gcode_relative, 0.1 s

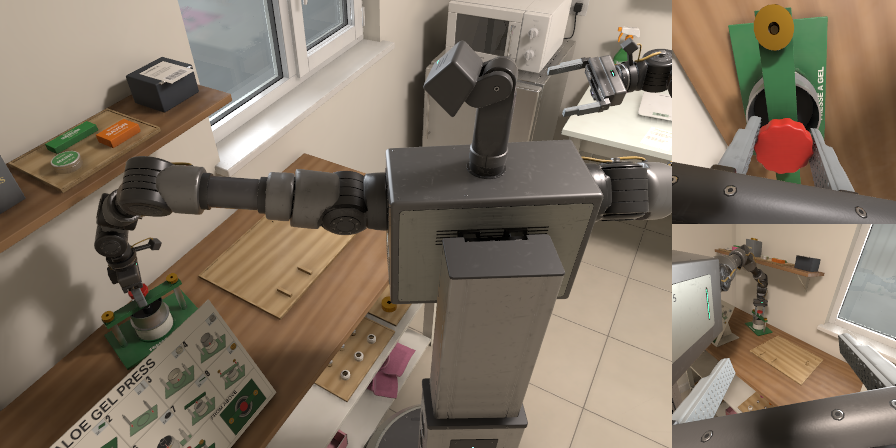R 375 -235 556, -4 99 -15, 92 10 38, 110. L 162 820 145, 0 0 -100, -91 -42 0, 49. Base. Camera -723 218 1156, 74 6 -66, 2 -100 -7

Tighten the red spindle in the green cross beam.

T2 G91 G1 X0.0 Y0.0 Z0.0 A0.0 B0.0 C-0.3 S63.6
